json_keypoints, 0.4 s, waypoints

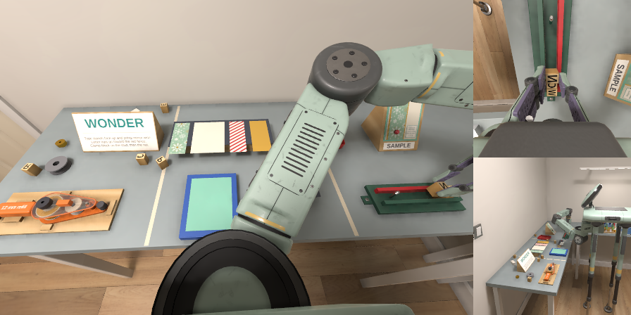R 425 -511 76, 6 9 -99, 100 -2 6, 24. Base. Head -3 52. Camera 231 -4 461, 61 -3 -79, -5 -100 0
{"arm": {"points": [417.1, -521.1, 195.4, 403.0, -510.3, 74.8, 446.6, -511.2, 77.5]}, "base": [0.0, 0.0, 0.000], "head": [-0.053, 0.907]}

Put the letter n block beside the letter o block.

{"arm": {"points": [417.3, -521.1, 185.4, 404.8, -510.2, 64.9, 444.9, -511.3, 67.3]}, "base": [-0.3, 0.1, 0.000], "head": [-0.055, 0.905]}
